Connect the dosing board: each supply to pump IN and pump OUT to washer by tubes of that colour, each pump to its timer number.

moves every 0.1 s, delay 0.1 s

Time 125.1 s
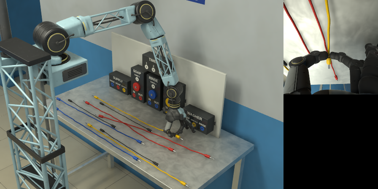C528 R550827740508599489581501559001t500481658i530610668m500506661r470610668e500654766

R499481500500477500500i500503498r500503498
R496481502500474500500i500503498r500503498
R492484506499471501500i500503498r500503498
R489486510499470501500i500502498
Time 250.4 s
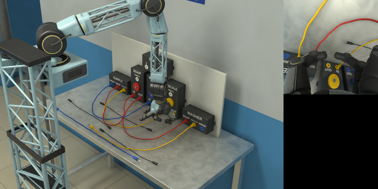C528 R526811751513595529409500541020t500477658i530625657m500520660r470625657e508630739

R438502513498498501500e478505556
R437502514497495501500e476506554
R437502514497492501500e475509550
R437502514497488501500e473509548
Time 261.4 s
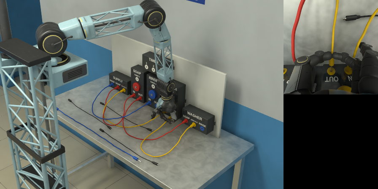C528 R539824775508598516429494570000t500492658i530595676m500514661r470595676e512646738

R502486500502499499500
R502491501501499499500
hold
hold
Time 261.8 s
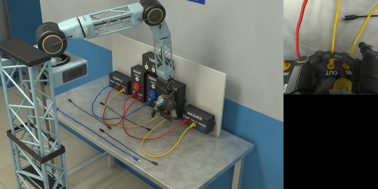C528 R540821775508598517428494569000t500492659i530595676m500514661r470595676e512643737

hold
R504498504504499497500
R508497507506497494500
R510496509508496493500
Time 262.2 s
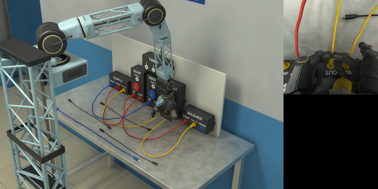C528 R540821775510598520428493569000t500492659i530595676m500514661r470595676e512643736

R511496511508496493500e505503484
R511497510506498494500e504503487
R513496512504499495500e502502493
R514496514503499497500e501502498
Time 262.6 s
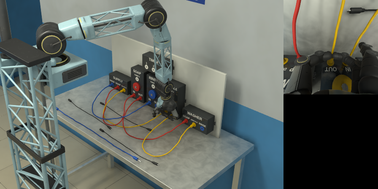C528 R543821777516595528424494565000t500492659i530595676m500514661r470595676e514645731

R513496513e500500500
hold
hold
hold
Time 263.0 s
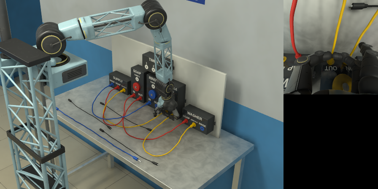C528 R543821778516594529424493564000t500492659i530595676m500514661r470595676e514645731

R506496506t500519484i500503498m500468476r500503499
R503496502t500507492i500514492m500482488r500514492
R502497501t500491499i500522487m500499497r500523486
R501499500t500486499i500521487m500506499r500520487
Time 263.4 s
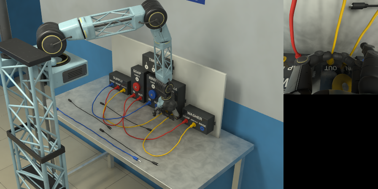C528 R543821778517594529424493564000t500491659i530603672m500514660r470603672e514645731

R502500499t500486499i500515489m500508500r500515489
R500501498500500500500t500489500i500510492r500509492
R497495496t500496500m500503501r500506495
R494488493t500500501
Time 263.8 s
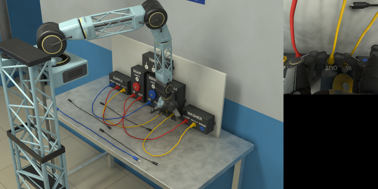C528 R543820778517594530424494564021t500476658i530624657m500521660r470623658e514644731

R491484488t500501500m500499500
R488484484m500499500e499482489
R488486484t500501500
R491489488
